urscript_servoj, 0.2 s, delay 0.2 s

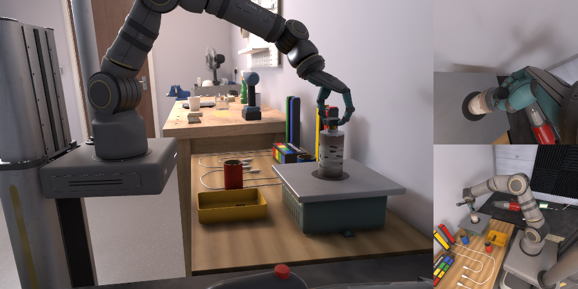R joints 21 28 27 92 -54 47 78, 579 -60 239, 0 1 -100, 72 -70 -1, 29, tips 16 18 104, 18 59 105, 3 61 105. Torso joints 559. Base. Camera 334 -767 365, -4 97 -24, 100 2 -5
servoj([0.3633, 0.4899, 0.4690, 1.6020, -0.9451, 0.8276, 1.3530])
rq_move(162)
set_thumb([0.016, 0.018, 0.104])
set_index([0.018, 0.059, 0.105])
set_middle([0.003, 0.061, 0.105])
set_torso([0.559])
set_base([0.000, 0.000, 0.0000])

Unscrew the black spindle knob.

servoj([1.0501, 0.7467, 1.1264, 1.6158, -0.6132, 0.6085, -0.1490])
rq_move(210)
set_thumb([0.013, 0.040, 0.098])
set_index([0.017, 0.048, 0.102])
set_middle([0.003, 0.055, 0.103])
set_base([0.000, 0.000, -0.0001])
